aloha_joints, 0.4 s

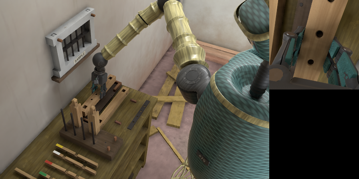R joints 61 120 77 110 -81 -42 130, 243 -807 76, 13 8 -99, 53 -84 1, 44. Torso joints 782. Base. Camera 692 265 1214, -40 -60 -69, -86 52 4
[1.058, 2.090, 1.341, 1.917, -1.420, -0.738, 2.274, 0.39, 0.782, 0.000, 0.000, 0.000]

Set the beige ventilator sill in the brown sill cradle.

[1.040, 2.110, 1.341, 1.959, -1.454, -0.723, 2.308, 0.26, 0.782, 0.000, 0.000, 0.000]
